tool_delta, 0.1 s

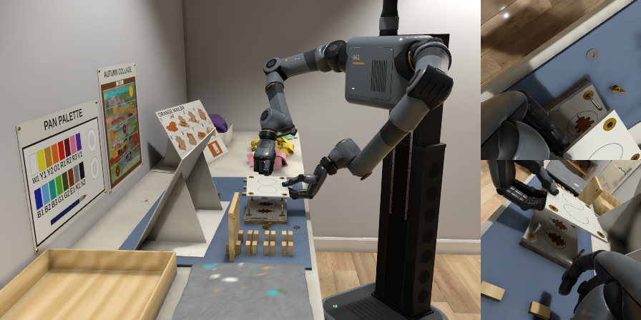R 87 486 1595, -1 100 0, -35 0 -93, 26, tips 18 17 108, 27 76 109, 6 44 75, -13 40 67. L 136 457 1383, -100 1 0, -1 -100 2, 0, tips 17 -39 123, 24 -54 125, 6 -53 124, -13 -51 120. Base. Camera 557, -1 26 97, 100 2 0

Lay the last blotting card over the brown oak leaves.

R500500500500500500501t500499500i500500500m500500500r500500500 L501497501502499502500t505468484i498524487m500507496r500504498 B500500500
